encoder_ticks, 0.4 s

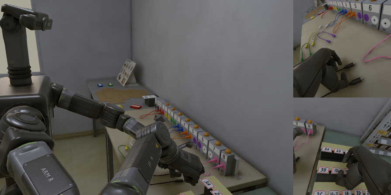R joints 65 68 -63 125 51 -72 83, 465 -258 192, 11 30 -95, 94 -34 0, 12, tips 17 28 106, 18 66 108, 6 43 74, -10 40 66, -21 39 59. L joints 67 -8 -87 56 33 -104 147, 545 -11 28, 27 -4 -96, -18 -98 -1, 13, tips 17 -27 107, 18 -67 108, 6 -43 74, -10 -41 66, -22 -39 59. Torso joints 313. Base. Camera 147 -799 652, 31 90 -30, 95 -33 1
2787,2823,1329,3465,2626,1231,2995,12,17,28,106,18,66,108,6,43,74,-10,40,66,-21,39,59,2815,1962,1061,2680,2427,860,3722,13,17,-27,107,18,-67,108,6,-43,74,-10,-41,66,-22,-39,59,313,0,0,2048

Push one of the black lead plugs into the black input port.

2787,2823,1329,3464,2626,1232,2995,12,17,28,106,17,66,108,6,44,74,-10,40,66,-21,39,59,2812,1966,1059,2681,2424,871,3721,12,17,-29,107,18,-65,108,6,-43,74,-10,-41,65,-21,-39,58,313,0,0,2048
